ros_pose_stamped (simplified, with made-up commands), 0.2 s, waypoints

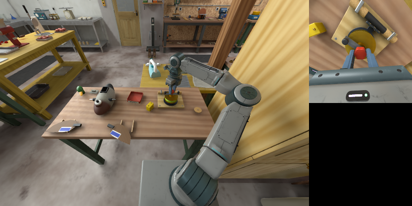R 584 28 120, 0 0 -100, 68 -74 0, 31. Camera 19 151 601, 68 0 -73, 1 -100 0
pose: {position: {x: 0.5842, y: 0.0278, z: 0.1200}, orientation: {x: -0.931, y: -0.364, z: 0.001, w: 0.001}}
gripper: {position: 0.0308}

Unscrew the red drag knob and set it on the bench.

pose: {position: {x: 0.5845, y: 0.0283, z: 0.1204}, orientation: {x: -0.931, y: -0.364, z: 0.000, w: 0.005}}
gripper: {position: 0.0458}
